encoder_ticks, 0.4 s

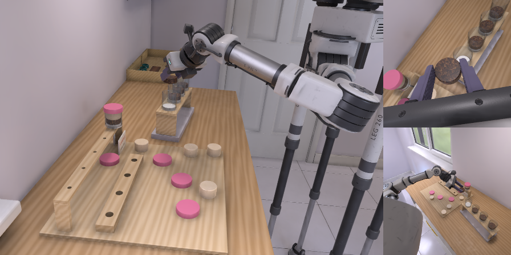R joints -49 88 75 116 65 56 24, 669 -233 247, 1 -78 -62, -100 -3 1, 42. Torso joints 677. Base. Camera 1143 601 515, -51 -75 -42, -84 53 7
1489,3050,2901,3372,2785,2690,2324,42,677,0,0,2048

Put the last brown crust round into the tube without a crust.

1491,3017,2950,3443,2843,2620,2304,36,677,0,0,2048
